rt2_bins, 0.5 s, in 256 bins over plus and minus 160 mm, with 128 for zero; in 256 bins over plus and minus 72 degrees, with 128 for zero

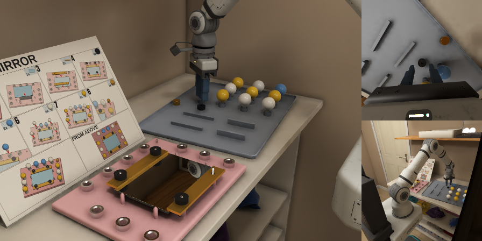R 649 -112 57, 0 0 -100, 80 -60 0, 38. Base. Camera 59 841 475, 52 -74 -41, -82 -58 0

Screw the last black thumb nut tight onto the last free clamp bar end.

0 128 128 119 128 128 128 167 128 128 128
